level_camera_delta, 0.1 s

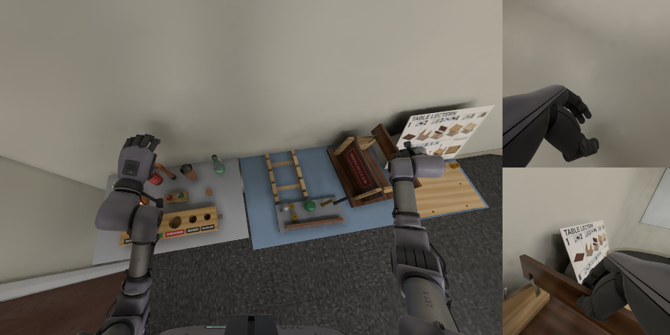R 650 665 346, -7 91 41, 93 -8 35, 5, tips 16 35 123, 21 57 126, 5 54 125, -11 51 122, -29 50 108. L -316 480 268, -17 62 76, -30 70 -65, 36, tips 15 -22 124, 23 -72 125, 5 -72 125, -13 -72 122, -34 -73 109. Base. Head 0 67. Camera 865, 0 92 39, 100 0 0

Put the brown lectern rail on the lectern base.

R501507501500500500495t505542475i498474486m500488493r501491495l500500500 L500500500500500500501t500500500i500500500m500500500r500500500l500500500 B500500500 E501500
